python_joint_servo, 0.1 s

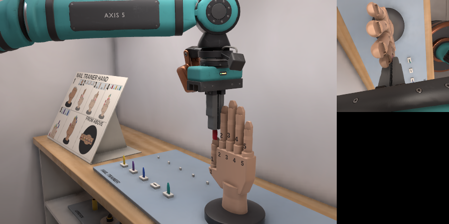R joints 1 -4 94 0 91 -123, 613 -5 202, 0 0 -100, -84 -54 0, 2. Camera 525 -694 363, -1 98 -19, 100 1 -2
arm.servo_j([0.010, -0.073, 1.632, 0.000, 1.582, -2.155])
arm.gripper.move(0.002)

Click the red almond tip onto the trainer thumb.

arm.servo_j([0.008, -0.072, 1.649, 0.000, 1.563, -2.153])
arm.gripper.move(0.000)
